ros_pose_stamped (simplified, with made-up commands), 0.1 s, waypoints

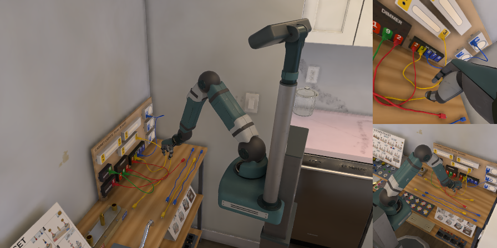R 568 -194 946, 9 -4 -99, 92 -38 10, 15, tips 15 26 125, 15 68 125, 6 43 74. Camera -151 1131 1940, 36 -81 -47, -91 -41 0
pose: {position: {x: 0.5675, y: -0.1939, z: 0.9464}, orientation: {x: 0.831, y: 0.554, z: 0.029, w: 0.041}}
gripper: {position: 0.0150}
thumb: {thumb_x: 0.0146, thumb_y: 0.0257, thumb_z: 0.1246}
index: {index_x: 0.0153, index_y: 0.0681, index_z: 0.1254}
middle: {middle_x: 0.0062, middle_y: 0.0432, middle_z: 0.0737}

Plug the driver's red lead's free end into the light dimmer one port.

pose: {position: {x: 0.5400, y: -0.2497, z: 0.9367}, orientation: {x: 0.762, y: 0.630, z: -0.065, w: 0.134}}
gripper: {position: 0.0158}
thumb: {thumb_x: 0.0149, thumb_y: 0.0252, thumb_z: 0.1243}
index: {index_x: 0.0152, index_y: 0.0677, index_z: 0.1254}
middle: {middle_x: 0.0061, middle_y: 0.0433, middle_z: 0.0740}
